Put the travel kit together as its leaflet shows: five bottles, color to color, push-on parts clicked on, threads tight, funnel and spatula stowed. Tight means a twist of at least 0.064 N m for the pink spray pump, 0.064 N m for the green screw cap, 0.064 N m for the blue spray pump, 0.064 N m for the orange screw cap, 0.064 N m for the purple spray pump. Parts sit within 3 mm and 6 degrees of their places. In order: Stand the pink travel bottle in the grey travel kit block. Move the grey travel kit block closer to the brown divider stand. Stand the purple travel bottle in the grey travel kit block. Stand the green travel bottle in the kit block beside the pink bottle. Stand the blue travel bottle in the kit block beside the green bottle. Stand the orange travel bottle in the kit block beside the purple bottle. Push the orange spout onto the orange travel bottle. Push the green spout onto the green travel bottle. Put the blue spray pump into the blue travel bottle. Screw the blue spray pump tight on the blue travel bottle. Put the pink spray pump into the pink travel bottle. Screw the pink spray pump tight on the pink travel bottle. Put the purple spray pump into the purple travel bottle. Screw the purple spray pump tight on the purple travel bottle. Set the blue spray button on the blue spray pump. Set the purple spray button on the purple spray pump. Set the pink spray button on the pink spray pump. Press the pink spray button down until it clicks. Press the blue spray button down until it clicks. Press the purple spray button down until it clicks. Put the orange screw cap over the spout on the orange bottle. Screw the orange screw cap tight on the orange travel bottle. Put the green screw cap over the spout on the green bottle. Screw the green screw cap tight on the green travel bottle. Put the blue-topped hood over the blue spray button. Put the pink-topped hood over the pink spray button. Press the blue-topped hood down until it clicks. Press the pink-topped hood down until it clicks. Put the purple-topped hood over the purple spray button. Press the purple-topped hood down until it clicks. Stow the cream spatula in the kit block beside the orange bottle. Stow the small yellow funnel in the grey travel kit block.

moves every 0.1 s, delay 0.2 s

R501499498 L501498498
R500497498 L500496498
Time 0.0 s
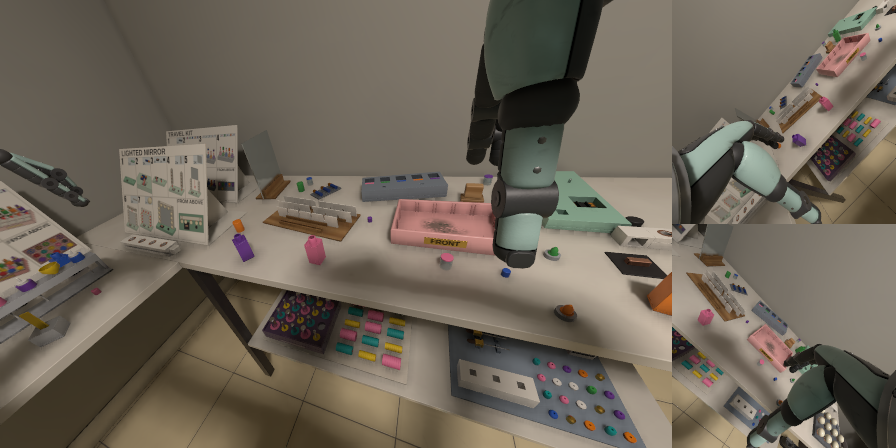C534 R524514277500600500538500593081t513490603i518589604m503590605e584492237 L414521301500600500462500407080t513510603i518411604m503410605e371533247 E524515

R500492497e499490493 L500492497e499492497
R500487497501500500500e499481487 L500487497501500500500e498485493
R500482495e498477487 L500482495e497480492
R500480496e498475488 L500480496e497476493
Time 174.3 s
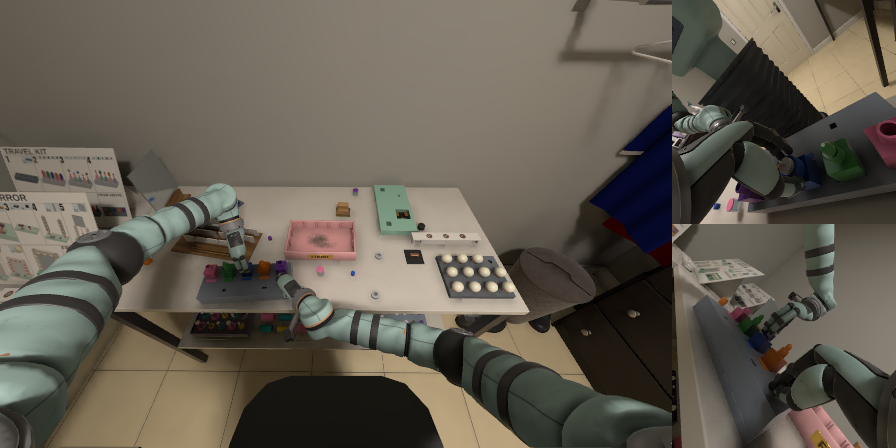C547 R464653331463582544448443563000t512540602i520541605m506544606e562614275 L435644343500600499454500589029t512481604i520439605m506440605e413574300 E500545

L500498498501467499500e474497486
L500498499500458500500
L500499499500453500500
L501498499500452500500
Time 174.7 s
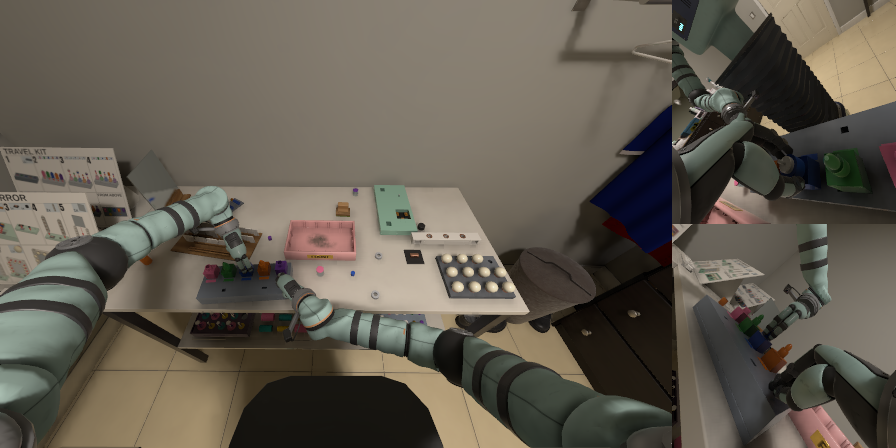C547 R464653331463582544448443563000t512540602i520541605m506544606e561614275 L435644343500600500430500571029t512481604i520440605m506439605e406573296 E500545

L501498499500452499500e468492472
L500498499501453499500
L500498499501452500500
L501498500501453500500
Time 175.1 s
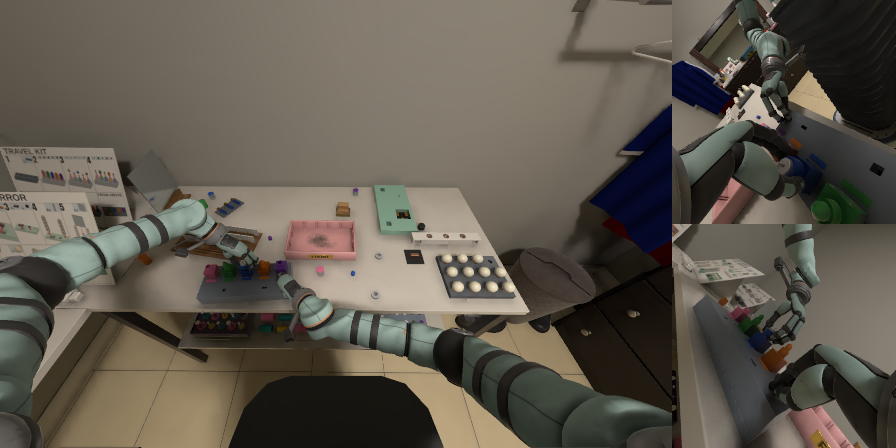C547 R464653331463582544448443563000t512540602i520541605m506544606e562614275 L435644343500600499400500507029t512481604i520440605m506439605e392571285 E500545

L501499500501461499500
L501498499501469499500
L501498499500472500500
L503498498499471499500e497504494
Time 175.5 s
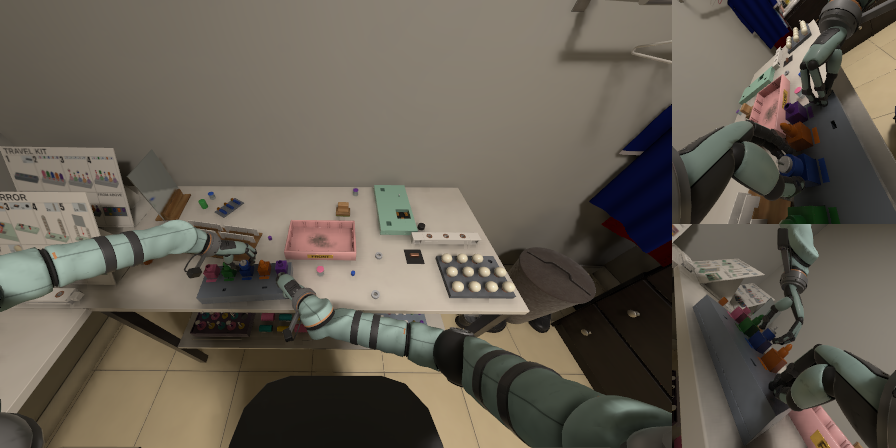C547 R464653331463582544448443563000t512540602i520541605m506544606e562614275 L435644343499600500418499443029t512481604i520440605m506439605e384563278 E500545

L502498499500467499500e494528481
L500498500501463501500
L498498501501458501500
L499498501501453500500
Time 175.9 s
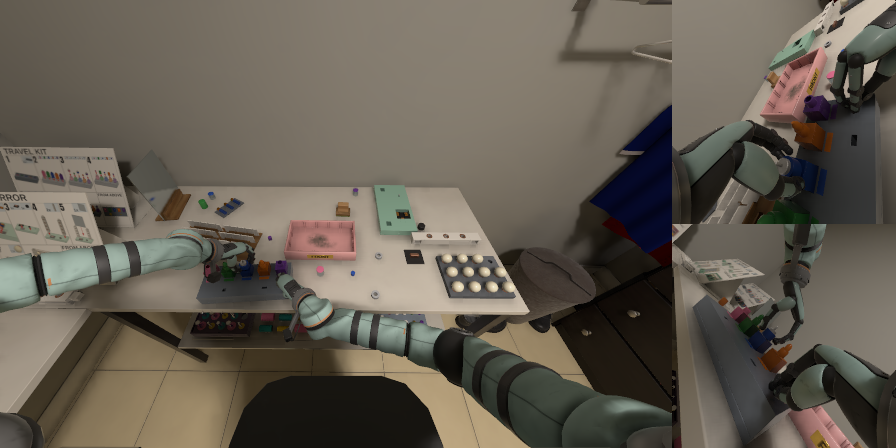C547 R464653331463582544448443563000t512540602i520541605m506544606e562614275 L435644343501600498452499412029t512481604i520440605m506439605e382564274 E500545

L500499500501452501500
L501499500500454501500
L501498500500462501500
L500498499500473502500e516515510
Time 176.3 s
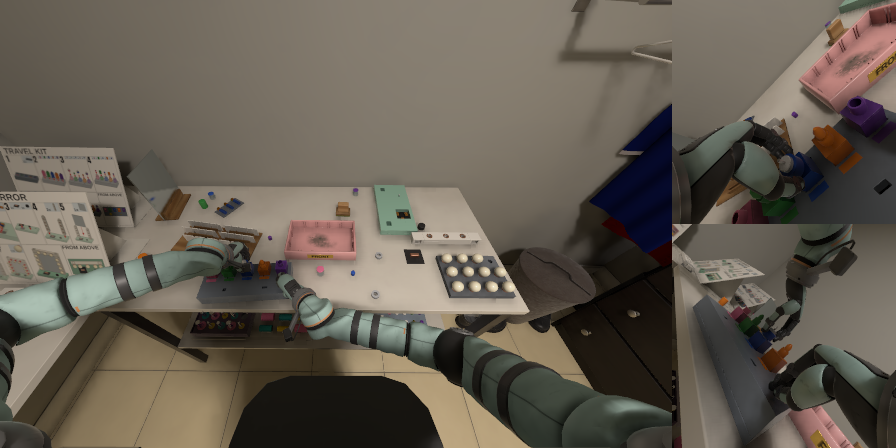C547 R464653331463582544448443563000t512540602i520541605m506544606e562614275 L435644343501600499518499402029t512481604i520440605m506439605e385578272 E500545

L500499499500486501500
L501499499500495501500
hold
Lt500497500i500503500m500503500
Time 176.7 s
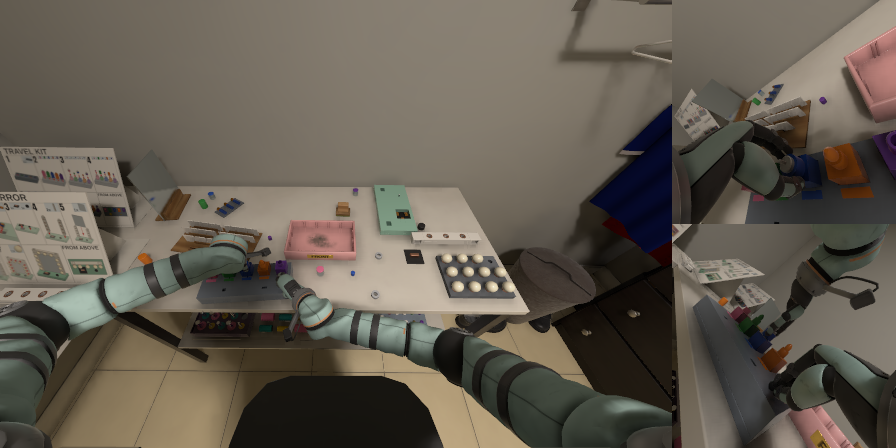C547 R464653331463582544448443563000t512540602i520541605m506544606e561614275 L435644343501600500557500418029t512481604i520440605m506439605e391585276 E500545

Lt500495500i500505500m500505500
Li500505500
Lt500495500i500505500m500505500
Lt500501500i499500500m500503500
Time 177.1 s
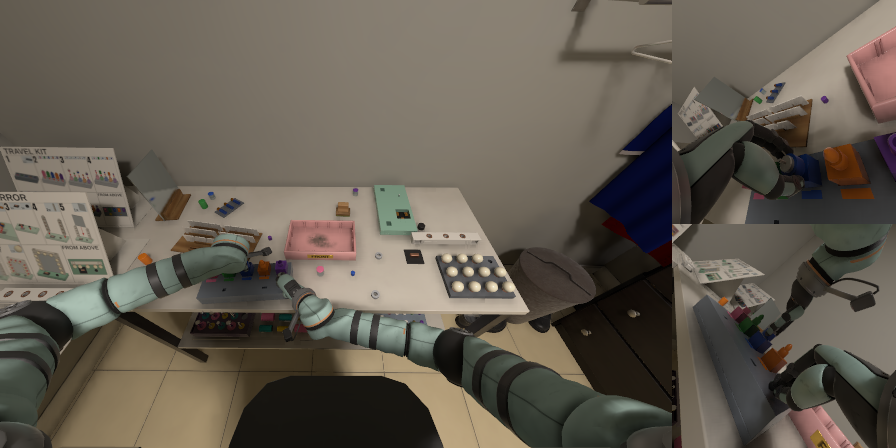C547 R464653331463582544448443563000t512540602i520541605m506544606e562614275 L435644343500600500558500418025t512479605i520442605m506441605e392585276 E500545

Lt501495499i499503499m500502499
Lt501489497i499505498m499503498
Lt502484496i499507498m499505498
L501499500500502500500t501486496
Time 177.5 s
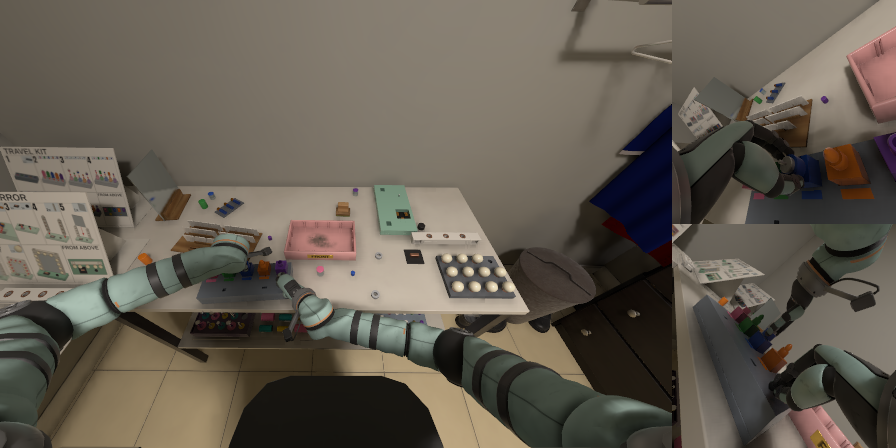C547 R464653331463582544448443563000t512540602i520541605m506544606e562614275 L435644343500600500558500418023t512479605i520444606m506444605e392585276 E500545

L501499500500508500500t501486496i499508498m500506498
L501498499500515500500
L500499499500524500500
L500499499500532500500
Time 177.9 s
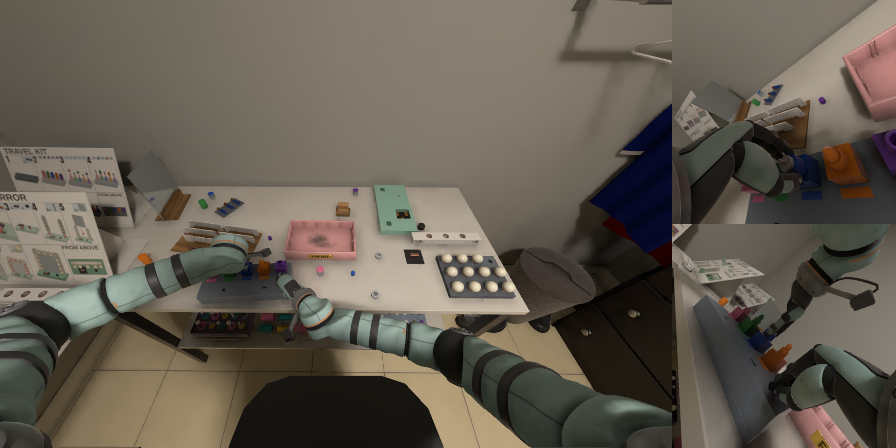C547 R464653331463582544448443563000t512540602i520541605m506544606e562614275 L435644343500600500553500415020t512477604i520444605m505444605e391585276 E500545

L501499499500535500500
L501499499500536499500
L501499499499536499500e489474499
L501499499499536500500
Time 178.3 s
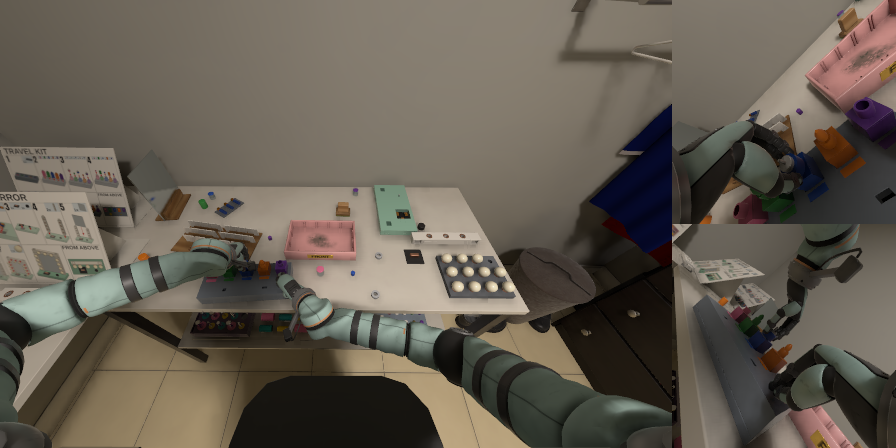C547 R464653331463582544448443563000t512540602i520541605m506544606e562614275 L435644343499600500511500401020t512477604i520444605m505445605e385577272 E500545

L501499499500535500500
L501499498500535499500
L500499499499534499500
L499499501500531500500e505494510
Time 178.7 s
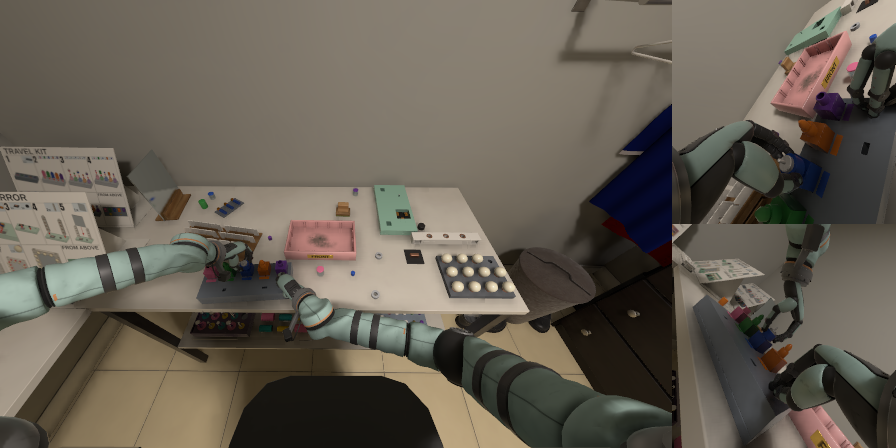C547 R464653331463582544448443563000t512540602i520541605m506544606e562614275 L435644343499600500457499410020t512477604i520444605m505444605e382566273 E500545

L501499500501532500500
L502499498500535500500
L502499498500536499500
L502499499500536499500
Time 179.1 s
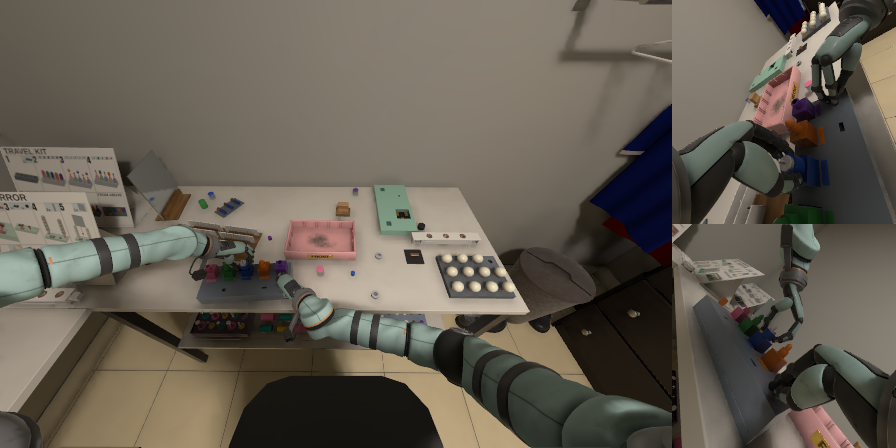C547 R464653331463582544448443563000t512540602i520541605m506544606e562614275 L434644343500600500419500441020t512477604i520444605m505444605e383563277 E500545

L502499499500536500500
L502499499500536501500
L501499499500535501500
L501499499500535500500
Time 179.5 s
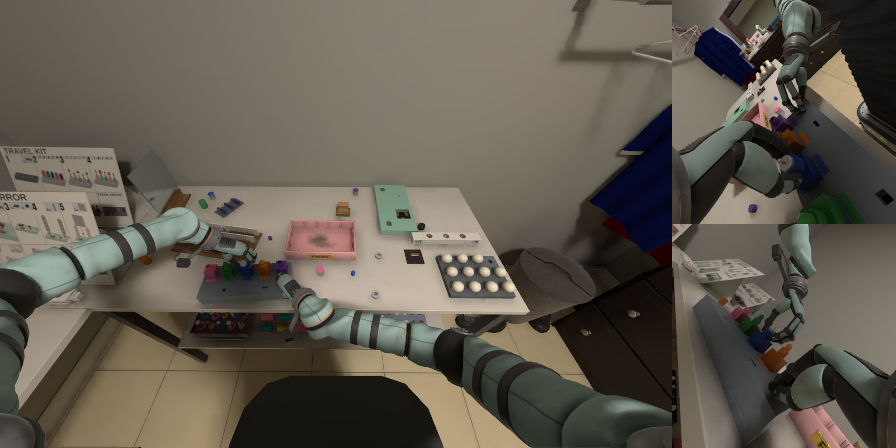C547 R464653331463582544448443563000t512540602i520541605m506544606e562614275 L435644343501600500400501499020t513477604i520444605m505445605e391572284 E500545

L501499498500536501500e527501524
L501499498500536501500t497487496m500504499
L501499499500536501500
L501499498500535501500
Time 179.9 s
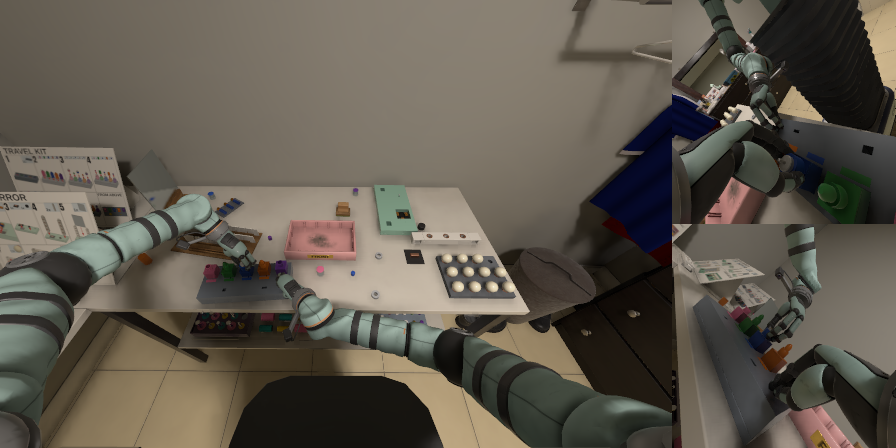C547 R464653331463582544448443563000t512540602i520541605m506544606e562614275 L435644343501600500414501551019t515477604i520444605m505446605e402573293 E500545

L500498498500530502500t494487496
L501498499500523501500
L502499499500514501500t493488496i500504499m501506497
hold
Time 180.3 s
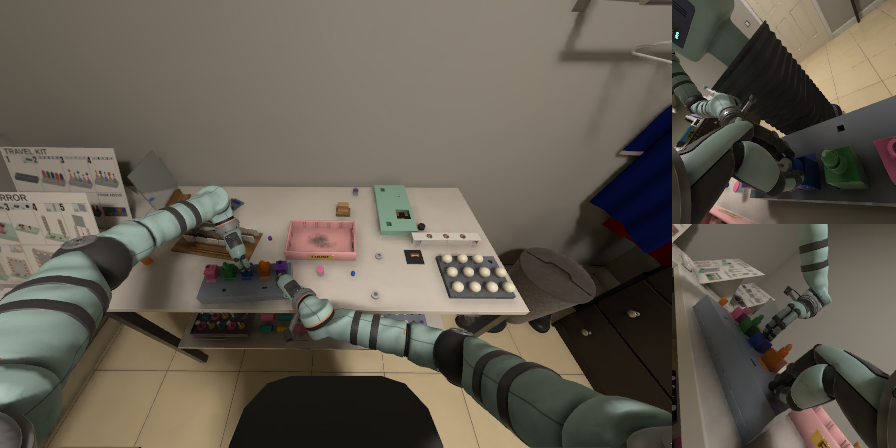C547 R464653331464582544448443563000t512540602i520541605m506544606e562614275 L435644343501600500448501585018t517476604i520447605m504445605e412574299 E500545

hold
Lt495493498i500501500m500505498
Lt499499500i499500500m500501500
Lt500501500i500499500m500499500
Lt500502500i500498500m500499500
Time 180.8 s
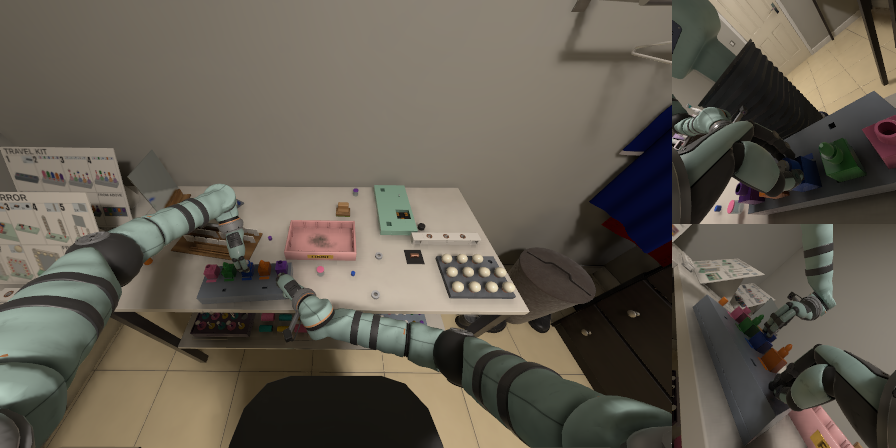C547 R464653331464582544448443563000t512540602i520541605m506544606e562614275 L435644343501600500455501589017t516475604i520448605m505444605e413574300 E500545

Lt499502500i500498500m500498500
Lt499502500i500497500m500497500
Lt498503500i500496500
Li500498500
Lt498502500i500499500
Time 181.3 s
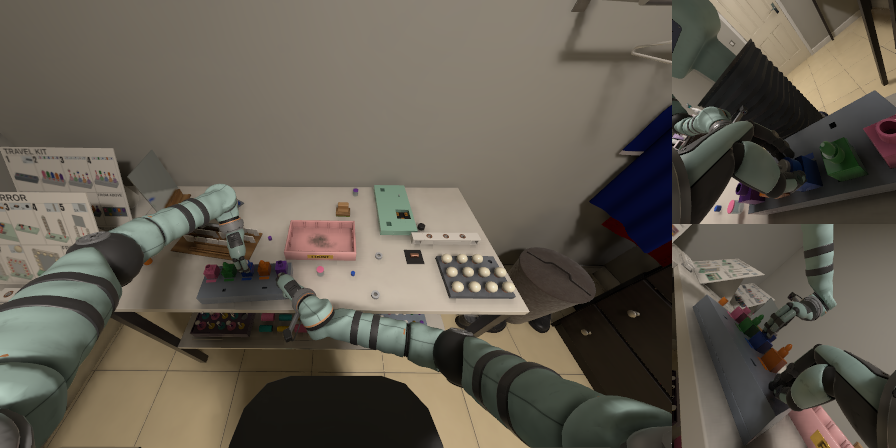C547 R464653331463582544448443563000t512540602i520541605m506544606e562614275 L435644343501600500455501589022t517478604i520446605m505441605e413574300 E500545

L500498499t499501500i500498500
L500498499500498500500
L501498499500490500500i500499500
L501499499500479500500t499500500i500499500
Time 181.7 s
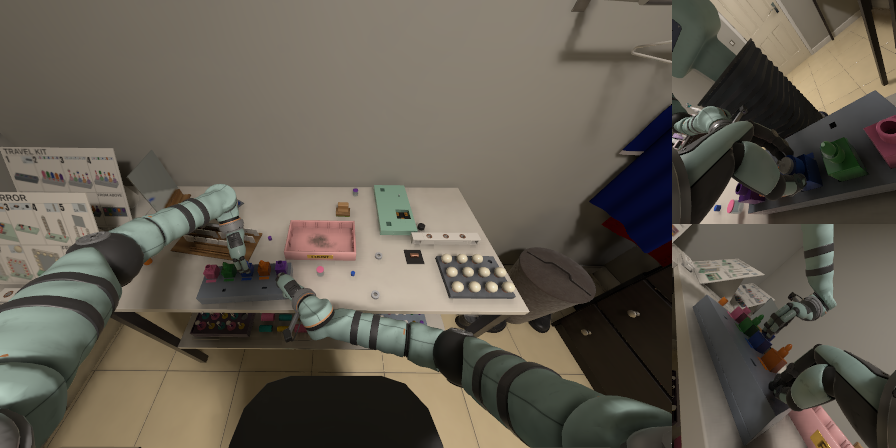C547 R464653331463582544448443563000t512540602i520541605m506544606e562614275 L435644343500600500455500589026t515481604i520443605m505440605e413574300 E500545

L500499499500469500500
L501498499500462500500t499500500e472497483
L501498499500459500500
L500498499500461500500t499501500i500499500
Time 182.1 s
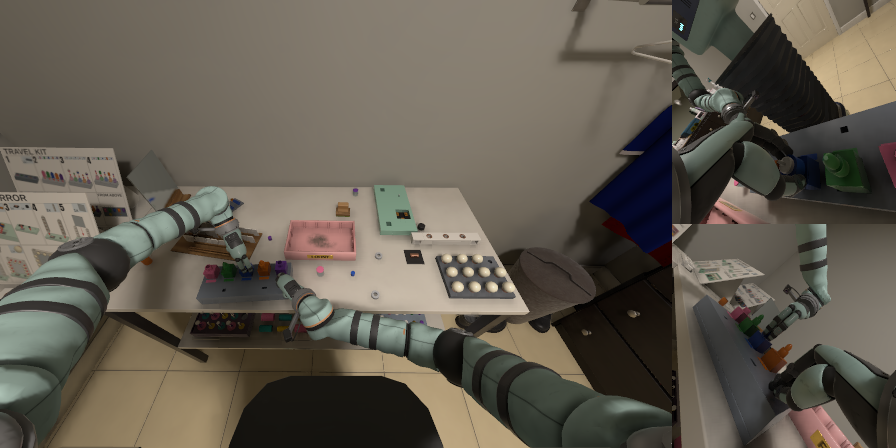C547 R464653331463582544448443563000t512540602i520541605m506544606e562614275 L435644343500600500425500566028t515481604i520441605m505440605e403574294 E500545

L500498500500469500500
L501498500501479499500i500499501
L501499499501489499500i500499501
Lt499500500
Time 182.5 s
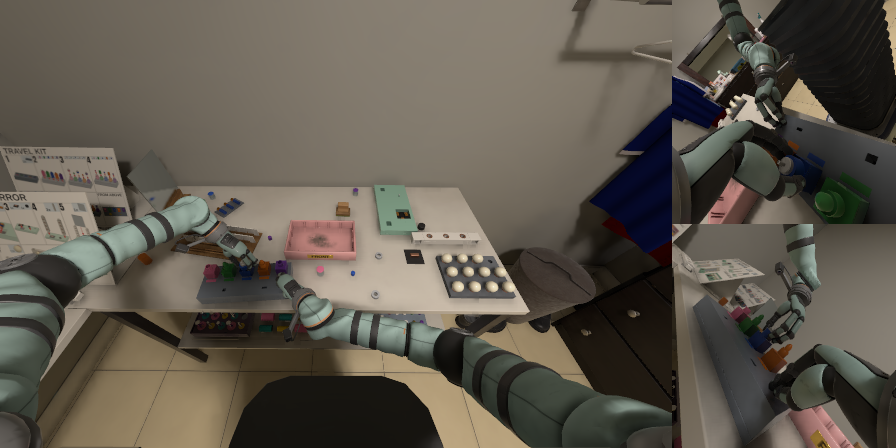C547 R464653331463582544448443563000t512540602i520541605m506544606e562614275 L435644343500600499403500524028t514481604i520441605m505440605e395573287 E500545

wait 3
L501498499
L502498499
hold
hold
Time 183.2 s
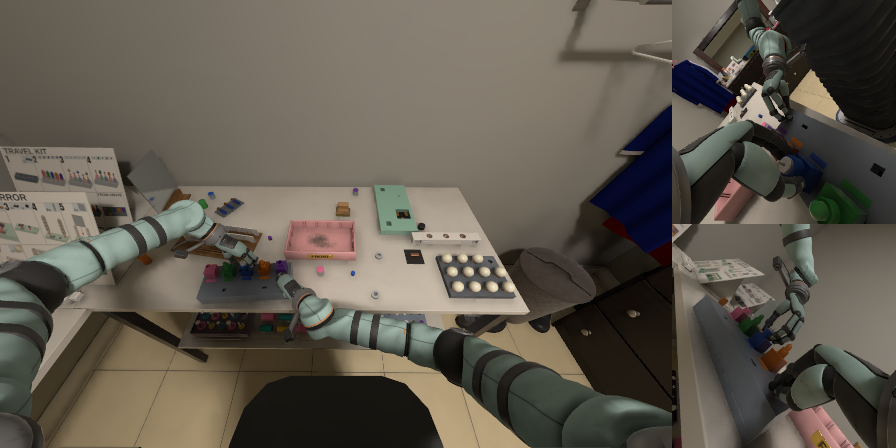C547 R464653331463582544448443563000t512540602i520541605m506544606e562614275 L435644343501600500401500514029t513482604i520440606m505440605e393573285 E500545

R500490499 L501489499
R501480499 L501478499t500503501i500497500m500497500
R508473501499501499500t501502500 L498470499500498500500t500505500i500495500m500495500e492480500
R517471502497503498500 L496467499500495500500t500505500m500495500e489478495
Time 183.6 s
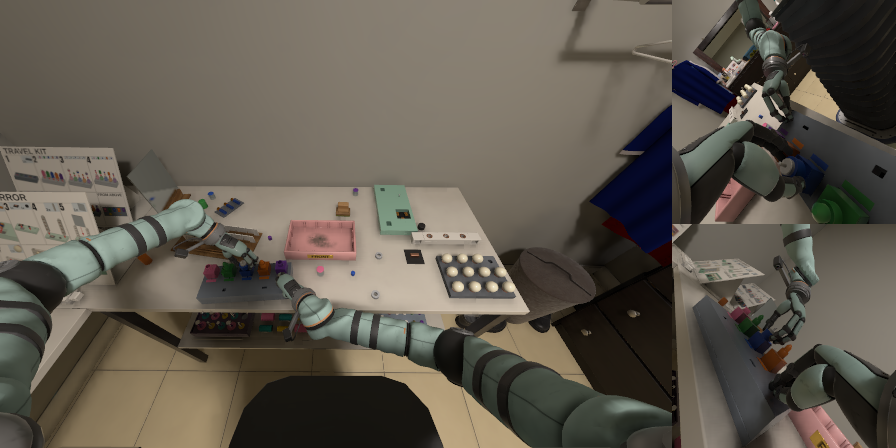C547 R464650331464582544448443563000t512539602i520541605m506543606e563614276 L435641343501600500401501514029t513482604i520440606m505440605e391570284 E500545

R531476504494506497500 L490476500500489500500
R543482506492508495500e530493507 L484488501499484500500
R547484506492509494500e531491506 L482495501500482500500
R548485507491509494500 L482497501500482500500
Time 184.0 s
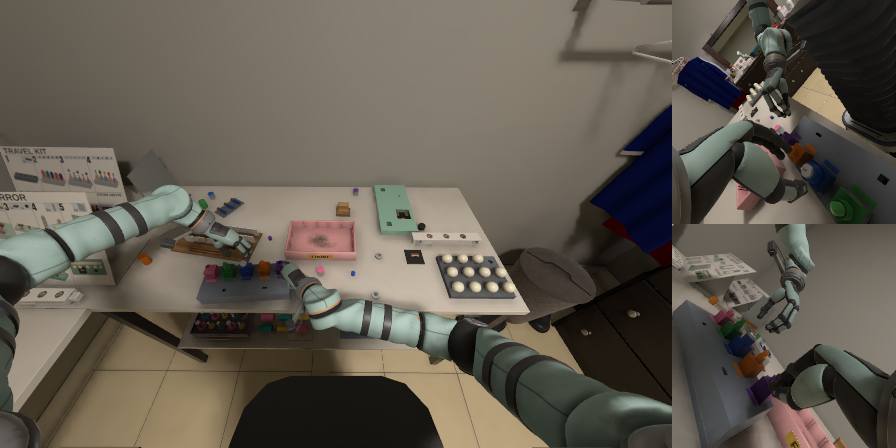C547 R474640332470586540450450570000t512539603i520541605m506543606e574611279 L432630343500600500400500502039t513487604i520435606m505435605e386563281 E500545

R548485508491509494500t501500500i499499499m500497498 L481498501500482500500
R548485508491509494500e526491501 L482498501500482500500
R548486508491509495500t501499500i500499500m499498499e526488502 L482498501500481500500
R549486508491510496500e526487502 L481498501500481501500
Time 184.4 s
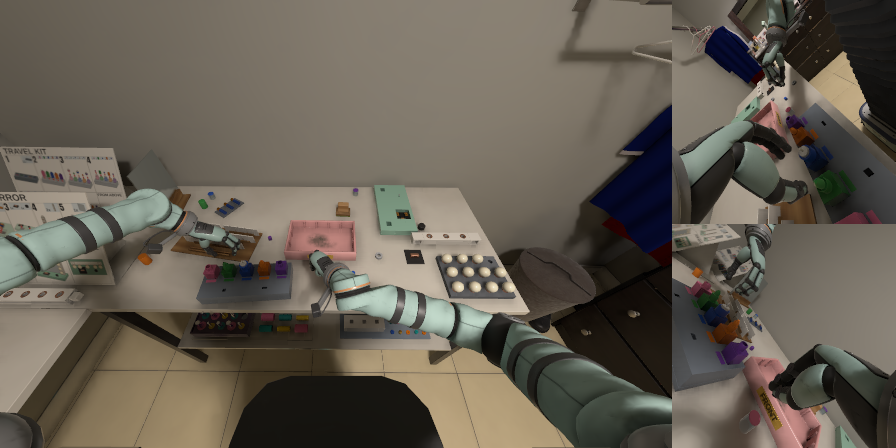C547 R493635335481593533455462581000t512538603i520541605m506543606e583608280 L424630344500600500403500477040t513487604i520435606m505434605e382561276 E500545

R549485508490510496500 L482498501501482501500
R549485508490509496500 L482498501501482500500
R549485508490509496500 L481498501500482500500
R548486508490510497500i500501500 L481498501500482500500
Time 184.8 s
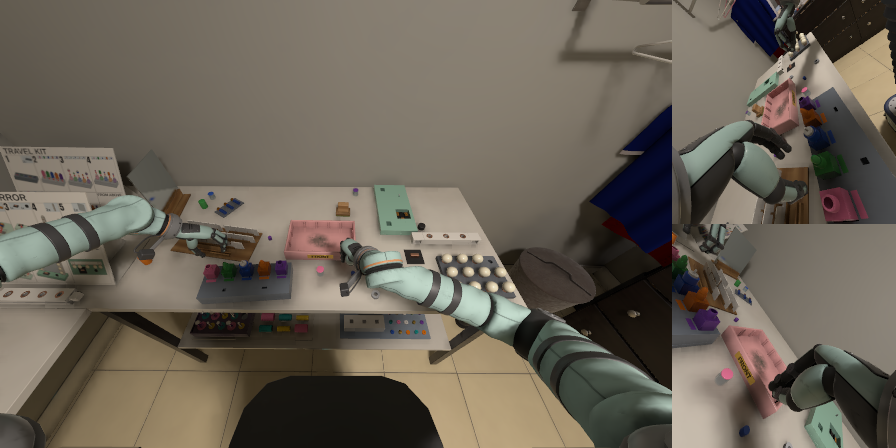C547 R514629338491597521465477591000t512537603i520540605m505543606e595602280 L415629345500600500413500450040t513487604i520435606m505434605e379557270 E500545

R544487507491509497500 L482498501500481500500
R539488507492507497500t501499500e519480502 L482498501500481501500
R529491505494506498500 L482497501500482501500
R520494503496504498500 L482497502501482500500
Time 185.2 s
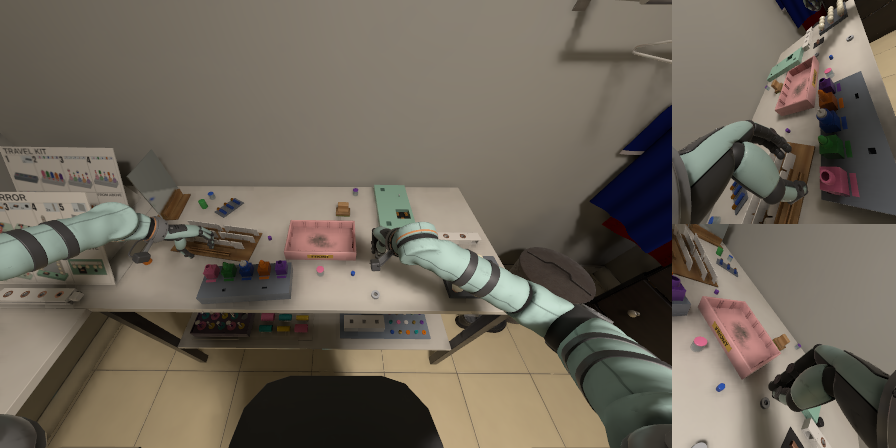C547 R535623341497600507477493597000t512537603i520540605m505543606e606595280 L406629346500600499431500427040t513487604i520435606m505434605e376554266 E500545

R511496501498502499500t501500500 L482498501501482500500
L481498501500482501500e500489501
L481498501500481501500e501487503
Ri501502501 L481498501500481500500
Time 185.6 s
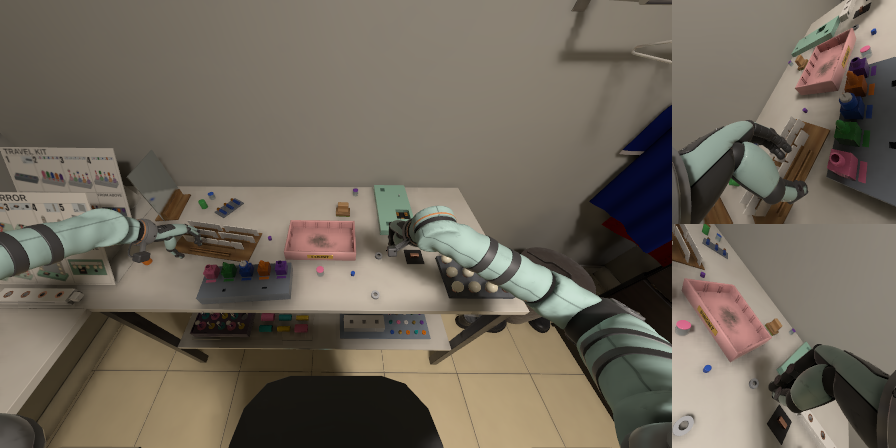C547 R544621343500600500483500598000t512537603i520540605m505543606e610590280 L398629347500600500454500411040t513487604i520435606m505434605e375550264 E500545

L482497501500482500500
L482497501500482500500
Rt500499500 L482497502500481500500
L481498502500481501500
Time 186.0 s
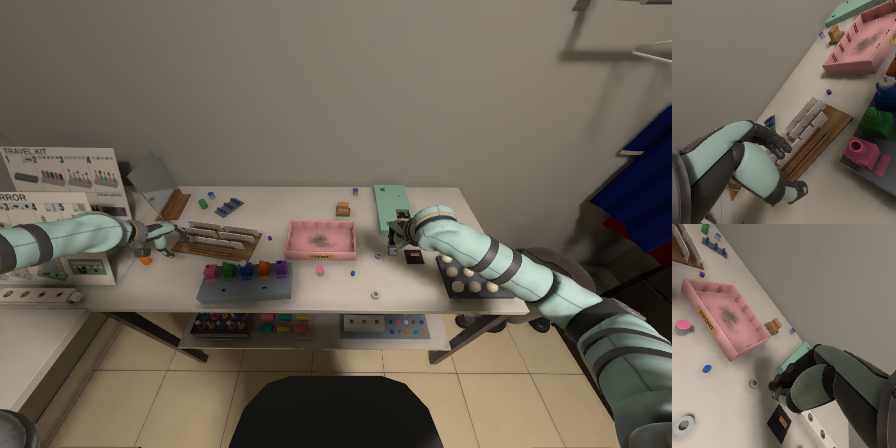C547 R544621343500600500483500599000t512537603i521541605m505543606e610590280 L389629348500600499481499402040t513487604i520435606m505434605e375545264 E500545

Ri500499500 L481498501500481501500
L482498501500481500500
L482497501501481500500
L481497501501481501500
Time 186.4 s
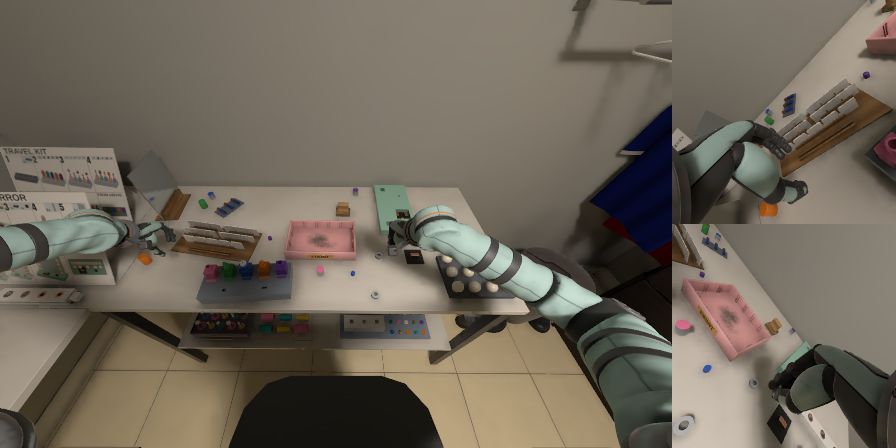C547 R544621343500600500483500599000t512536602i521542606m505543605e610590280 L380629349500600499510499401040t513487604i520435606m505434605e375545264 E500545

L481498501500481501500
L482498502500482500500
Rt500501500i499499499 L482498501500482500500
L483498501500482500500
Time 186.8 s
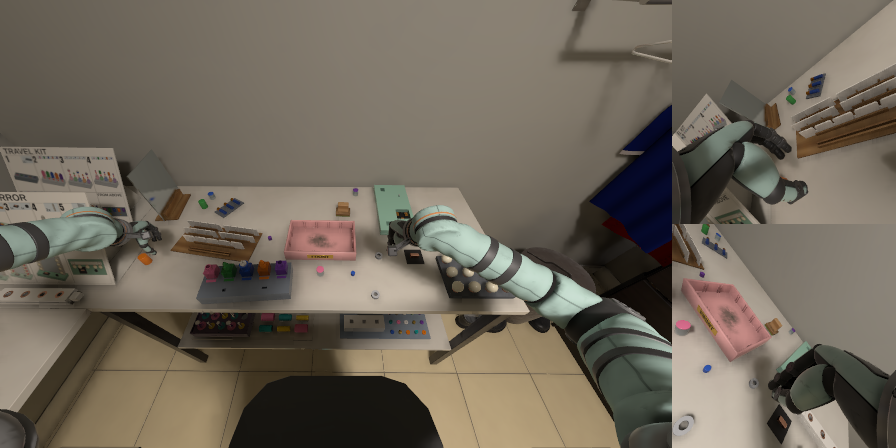C547 R544621343500600500483500599000t512536602i521541605m505542605e610590280 L372629350500600500538500408040t513487604i520435606m505434605e375546265 E500545

L484497501500483501500
L487497501500486501500
L493497500501492500500
Ri499498500
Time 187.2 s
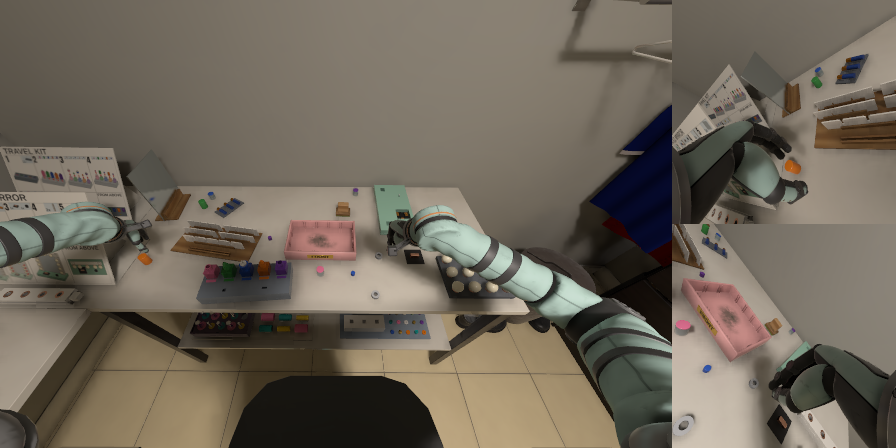C547 R544621343500600500483500599000t512537602i521542605m505542605e610590280 L363628351500600499564499423040t513487604i520435606m505434605e377548268 E500545

L501498498500500501500
hold
hold
L501498500
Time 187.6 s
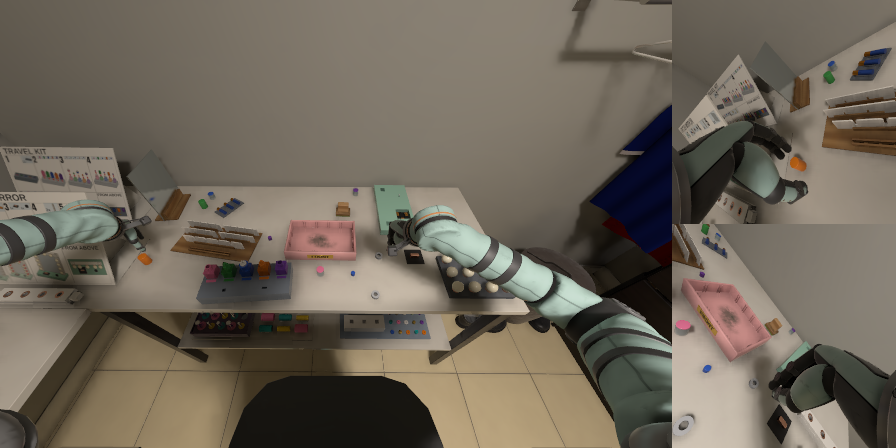C547 R544621343500600500483500599000t512537602i520542605m505542605e610590280 L361628351500600500568500426040t513487604i520435606m505434605e377548268 E500545

B498504502
L501498499 B493512505
B488521509
Rm500498499 B484530513
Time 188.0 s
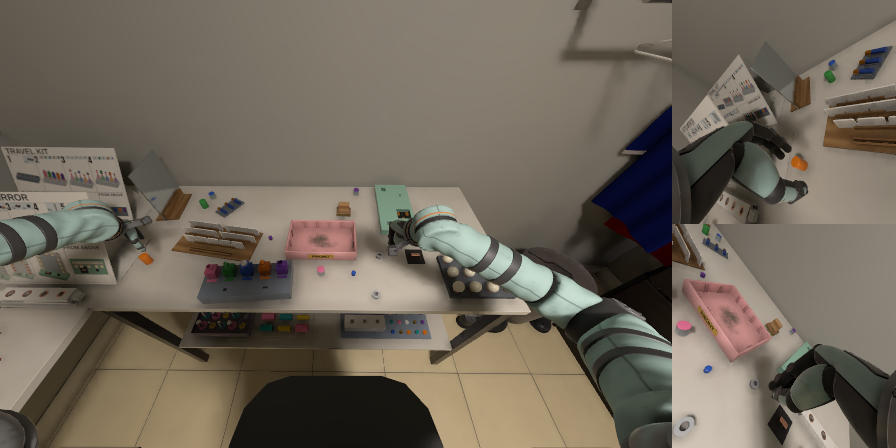C547 R543621342499600500483500599000t512537603i520541605m505542605e608590279 L361628351499600499567500426040t513487604i520435606m505434605e375548267 E500545

B480537516
B477543518
B474549521
B471553523
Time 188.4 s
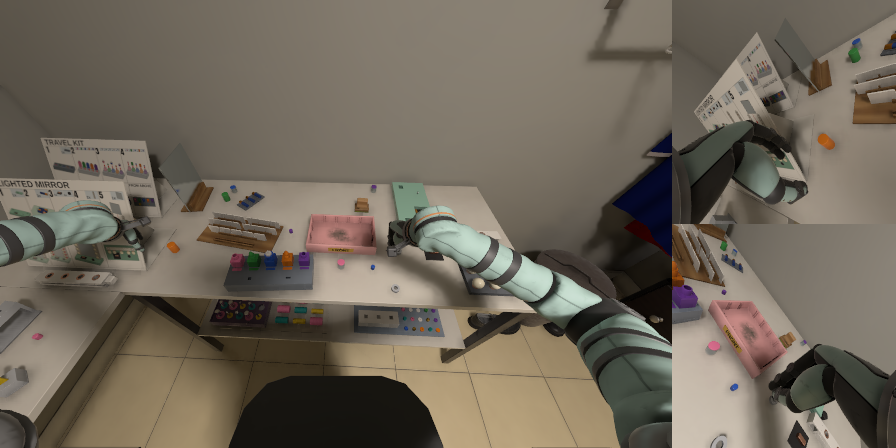C547 R544621342500600500483500598000t512537603i520541605m505542605e612590280 L361628350500600500567500426040t513487604i520435606m505434605e379548269 E500545

B469555524
B468557525
B467558525
B468558525
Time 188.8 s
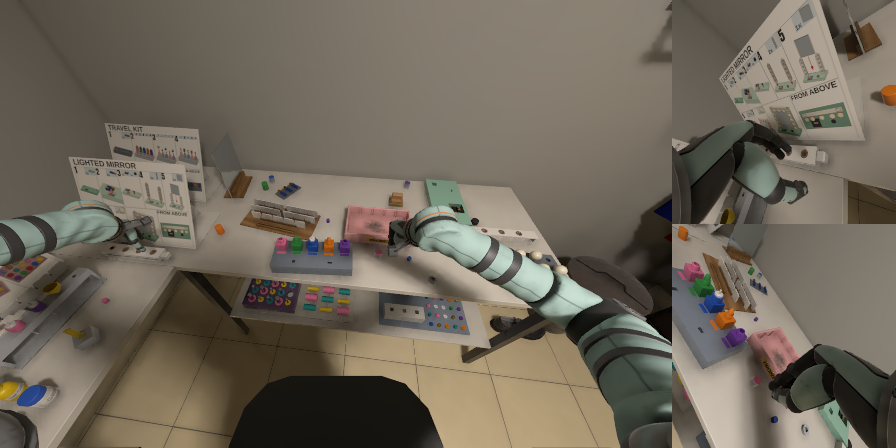C547 R544621343500600500483500599000t512536603i520541605m505542605e614590280 L361628351500600500567500426040t513487604i520435606m505434605e380548270 E500545

B469556524
B471552522
B474547520
B477541518
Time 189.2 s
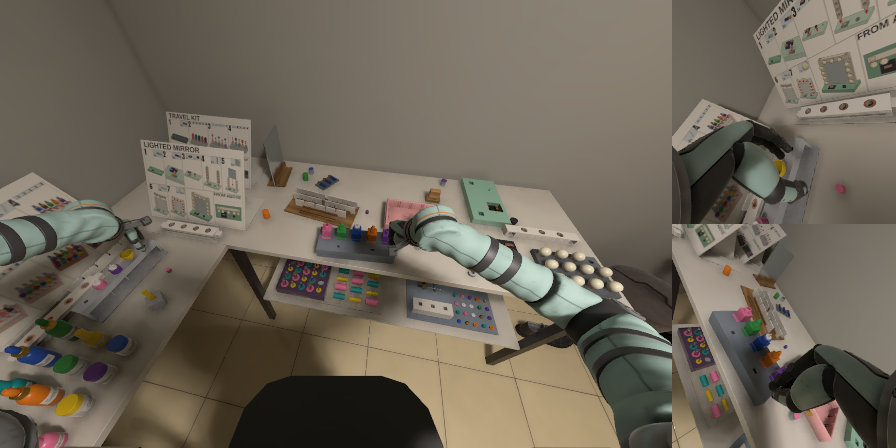C547 R545620343500600500483500599000t512536603i520541605m505542605e615590281 L362629351500600500567500426040t513487604i520435606m505434605e381548271 E500545

B481534515
B486527512
B490519508
B494510504
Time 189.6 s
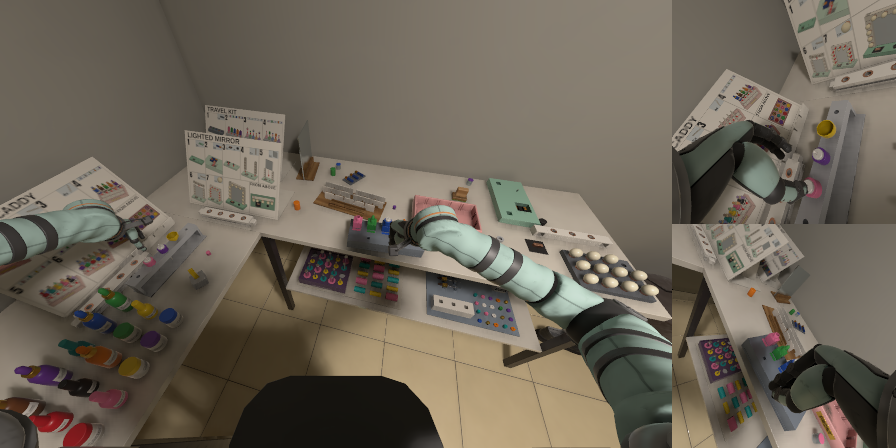C547 R545620344500600500483500599000t512536603i520541605m505542605e612590281 L362628352500600500567500426040t513487604i520435606m505434605e378548269 E500545

hold
hold
hold
hold
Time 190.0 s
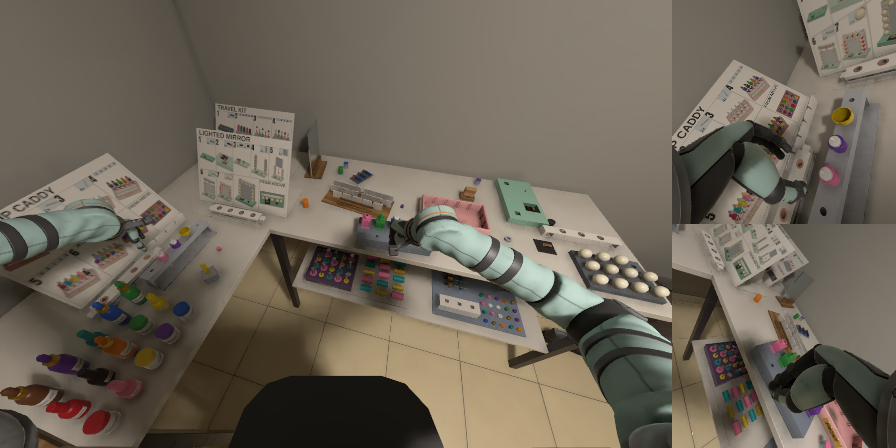C547 R545621343500600500483500599000t512536603i520541605m505542605e612590280 L362628352500600500567500426040t513487604i520435606m505434605e378548269 E500545

hold
L500507499
L502514500
L504515501
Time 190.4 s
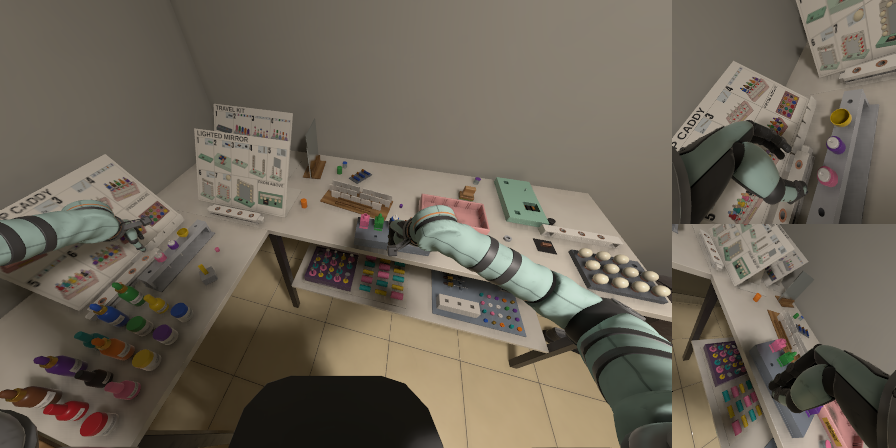C547 R544621343500600500483500599000t512536603i520541605m505542605e610590280 L361629351500600500567500426040t513487604i520435606m505434605e377548268 E500545

L504513501501500500500
L503507500
hold
hold
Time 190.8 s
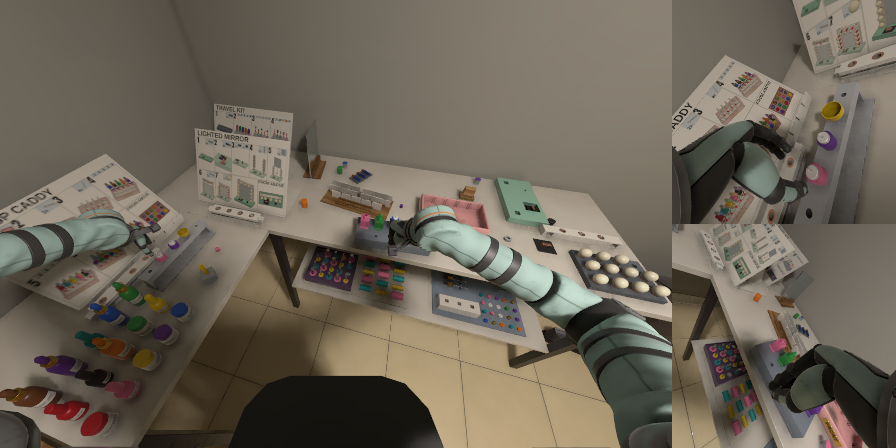C547 R544621343500600500483500599000t512536603i520541605m505542605e610590280 L362636352500600500567500426040t513487604i520435606m505434605e378553270 E500545

hold
hold
hold
L504505501
L507512502
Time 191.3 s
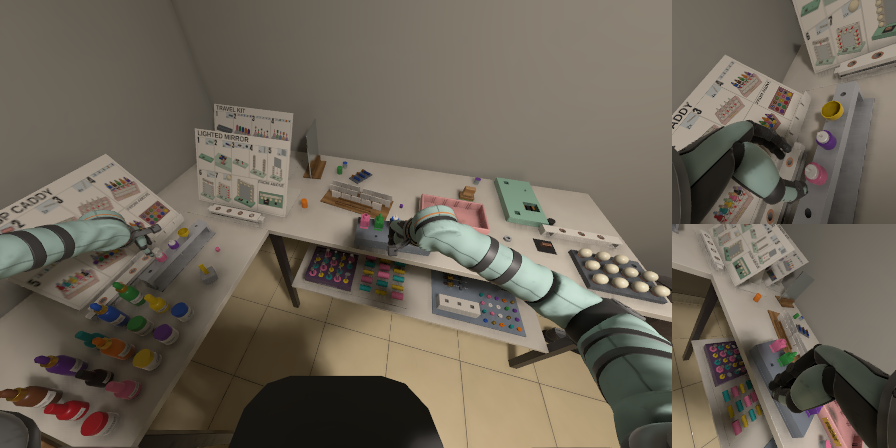C547 R544621343500600500483500599000t512536603i520541605m505542605e610590280 L363636352500600500567500426040t513487604i520435606m505434605e378553270 E500545

L506516501499501500500
L503517499
L501515499500500500500
L501512499
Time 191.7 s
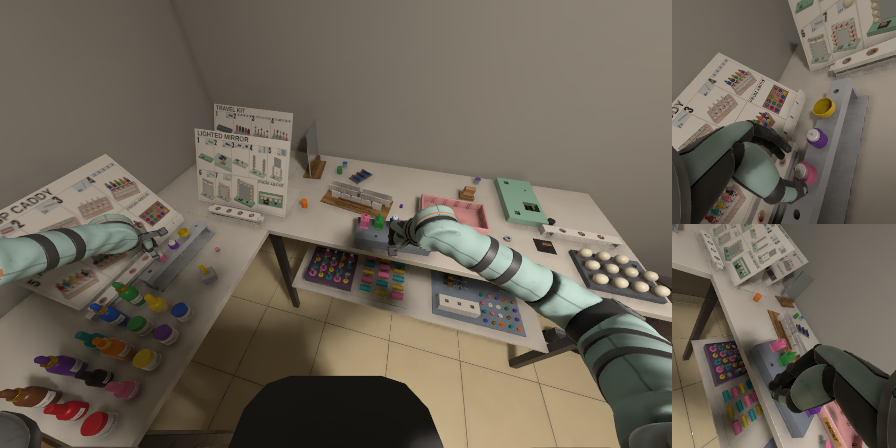C547 R544621343500600500483500599000t512536603i520541605m505542605e610590280 L364641353500600500567500426040t513487604i520435606m505434605e379557272 E500545

L501506498
hold
L501498499
Lt500497500i500503500m500503500
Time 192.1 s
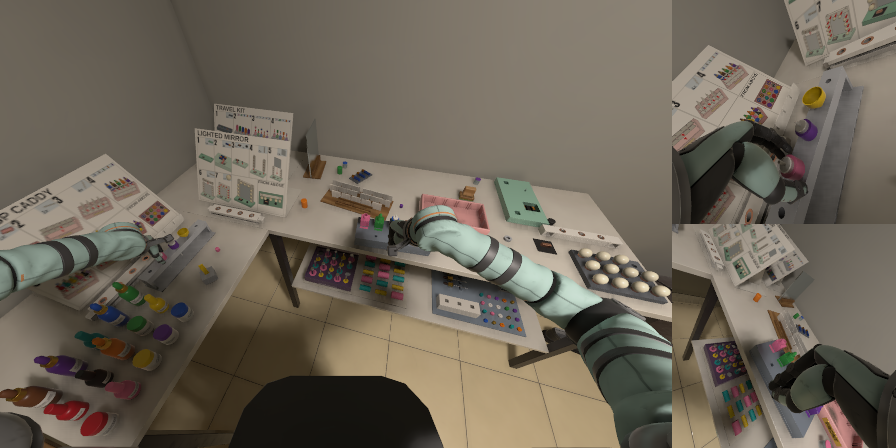C547 R544621343500600500483500599000t512536603i520541605m505542605e610590280 L364647352500600499567499426040t513487604i520435606m505434605e381561273 E500545

Lt500494500i500506500m500505500
Lm500505500
Lt500496500i500506500m500505500
Rt500501500 Lt500496500i500506500m500505500
Li500506500m500505500
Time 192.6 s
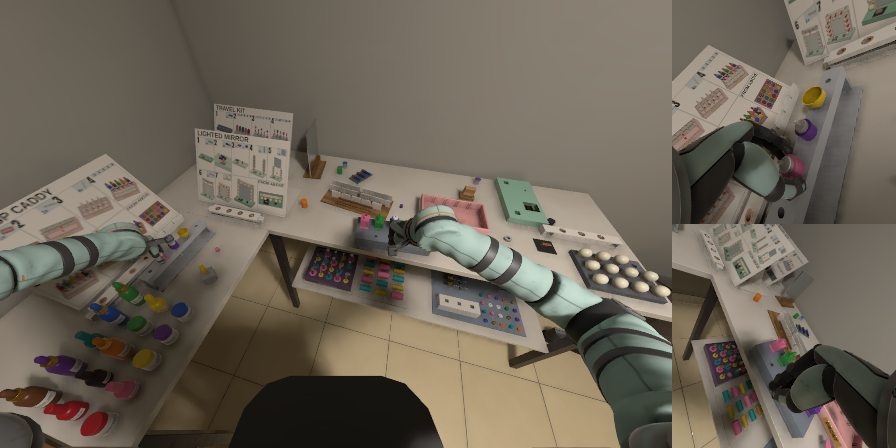C547 R544621343500600500483500599000t512536603i520541605m505542605e610590280 L364647352500600499567499426031t513483604i520439606m505438605e381561273 E500545

Lt500497500i500506500m500505500
Lt500501500i500501500m500505500
Lt500499500i500503499m500501500
L501498499t500494499i499504499m500501499
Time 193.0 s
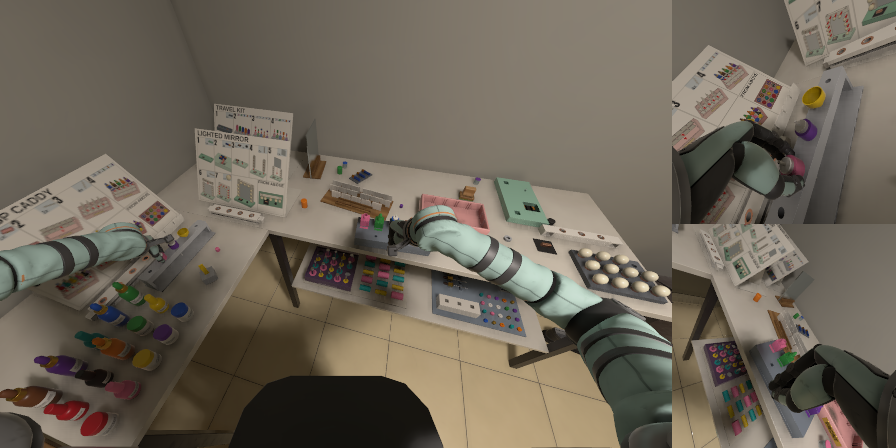C547 R544621343500600500483500599000t512536603i520541605m505542605e610590280 L364647352500600500567500426023t513480604i520445606m505444605e381561273 E500545

Lt501489498i499505499m500502499
Lt501487497i499506498m500504498
Lt501489497
Lt501489497i499508498m500506498
